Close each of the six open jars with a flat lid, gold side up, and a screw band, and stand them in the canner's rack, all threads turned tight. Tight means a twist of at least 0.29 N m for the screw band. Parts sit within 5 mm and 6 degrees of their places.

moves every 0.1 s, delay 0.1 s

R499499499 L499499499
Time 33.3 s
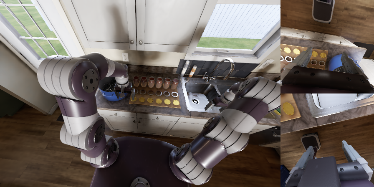C551 R634653338500600500599500487094e592556300 L475631350500600499401500512094e461534294

R499496499 L499497499
R498489499e500491500 L499490499e500491500
R498481499e500482500 L498481499e500482500
R499476499e500478500 L498476499e500478500
R499474499e499478499 L498475498e500478499
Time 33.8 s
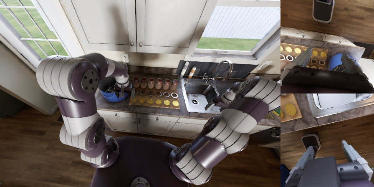C551 R633652338500600500599500487094e592557299 L475630350500600499401500512094e461535294

R499476499e499479500 L499477499e500479500
R499481499e500481501 L499481499e500481502
R499486499e502484502 L499487499e501483504
hold
hold
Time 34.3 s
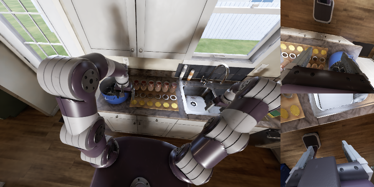C551 R634652338500600500599500487094e592556300 L475630350500600499401500512094e461534294

hold
hold
hold
B501499500
B506494500
B513485501
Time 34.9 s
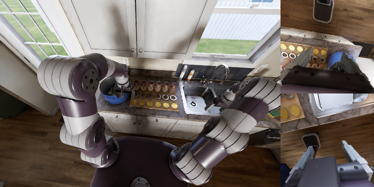C551 R634653338500600500599500487094e593556300 L475631350500600499401500512094e461534294

B521477502
B528470503
R505503503 B534463503
B539458503
B543454503
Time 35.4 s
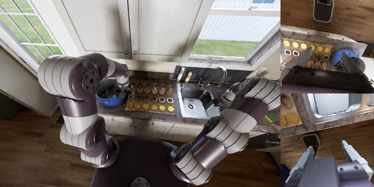C551 R634652338500600500599500487094e593556300 L475631350500600499401500512094e462534295

B544453503
B543453504
B542454504
B540457503
B536462503
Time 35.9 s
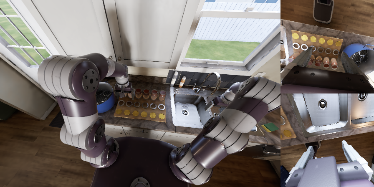C551 R633653338500600500599500487094e592556299 L475631350500600499401500512094e461534294

B530467502
B524474502
B516482501
B509490501
hold
